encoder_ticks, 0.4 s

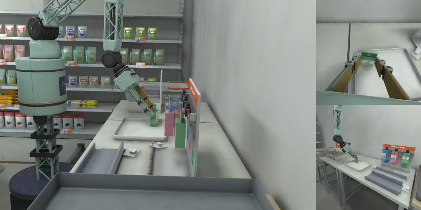R joints 34 56 128 161 44 -2, 718 -375 80, 62 -15 -77, -25 -97 -1, 55. Torso joints 222. Base. Camera 780 -1871 458, -2 97 -22, 100 2 2
2436,2690,3502,3883,2547,2031,55,222,0,0,2048

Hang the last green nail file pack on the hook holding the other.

2438,2677,3505,3878,2538,2035,52,222,0,0,2048
